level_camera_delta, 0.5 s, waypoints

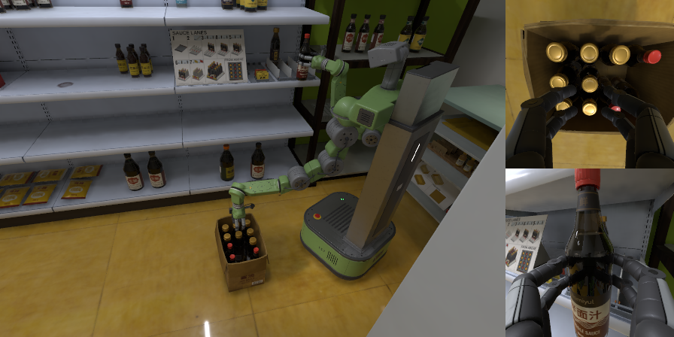R 309 426 1630, -60 0 80, 80 0 60, 57, tips 18 -36 146, 18 38 146, -18 38 146, -18 -36 146. L -48 1162 1019, 0 100 0, 27 0 -96, 39, tips 19 27 147, 18 -28 146, -18 -27 146, -18 27 146. Base. Camera 1489, 2 60 80, 100 -3 0

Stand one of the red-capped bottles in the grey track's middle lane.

R486498567502500500485t500535487i500449478m500448477r500549479 L502549502500499501499t500500500i500500500m500501500r500499500 B500500500
